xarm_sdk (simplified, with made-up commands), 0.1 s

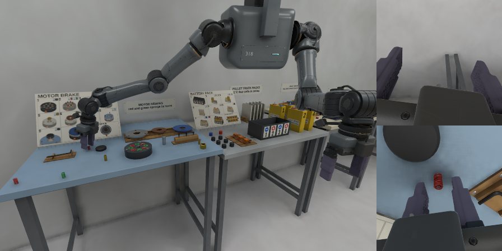R 2 -867 868, -9 -21 -97, 92 -40 0, 32. L 534 26 944, 0 0 -100, 0 -100 0, 94. Base. Camera 906 -497 1238, -94 16 -31, 17 99 0
right.set_servo_cartesian([2.2, -867.3, 868.2, -180.0, 13.1, 66.6])
right.set_gripper_position(290)
left.set_servo_cartesian([534.0, 25.5, 944.1, -180.0, 0.0, 0.0])
left.set_gripper_position(850)
base.move(0.0, 0.0, 0.0)

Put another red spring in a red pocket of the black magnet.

right.set_servo_cartesian([2.1, -867.3, 868.2, -180.0, 13.1, 66.6])
right.set_gripper_position(88)
